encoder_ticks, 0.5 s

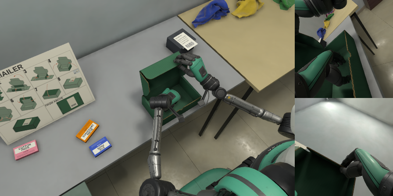R joints 22 15 -34 97 -106 -18 124, 606 -10 1011, 91 34 -25, 24 9 97, 0, tips 14 39 124, 18 52 125, 4 53 124, -13 52 123, -27 49 108. L joints 40 29 -43 91 62 -61 -42, 521 57 819, 16 -1 -99, -29 96 -6, 46, tips 15 -16 124, 21 -78 125, 4 -78 125, -12 -78 121, -27 -80 110. Torso joints 268. Base. Camera 124 456 1777, 44 -29 -85, -52 -85 2
2296,2219,1657,3150,838,1841,3456,0,14,39,124,18,52,125,4,53,124,-13,52,123,-27,49,108,2503,2383,1555,3079,2758,1352,1572,46,15,-16,124,21,-78,125,4,-78,125,-12,-78,121,-27,-80,110,268,0,0,2048

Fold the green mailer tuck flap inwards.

2226,2169,1725,3247,1180,1917,3065,0,14,38,124,18,54,125,4,54,124,-13,53,123,-27,51,108,2488,2378,1557,3053,2776,1376,1541,45,19,-18,125,21,-78,125,4,-78,125,-12,-78,121,-27,-80,110,267,0,0,2048
